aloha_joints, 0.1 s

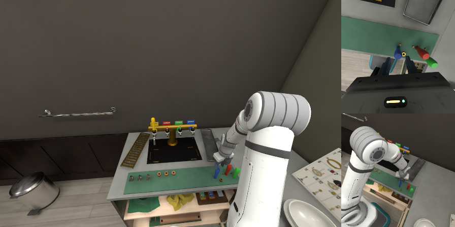R joints 12 27 123 1 31 -39, 485 -87 140, 0 0 -100, 46 -89 0, 41. Torso joints 552. Base. Camera 12 162 806, 84 11 -53, 13 -99 0
[0.205, 0.465, 2.143, 0.010, 0.533, -0.689, 0.37, 0.552, 0.000, 0.000, 0.000]

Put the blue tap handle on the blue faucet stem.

[0.202, 0.514, 2.146, 0.011, 0.481, -0.687, 0.37, 0.552, 0.000, 0.000, 0.000]
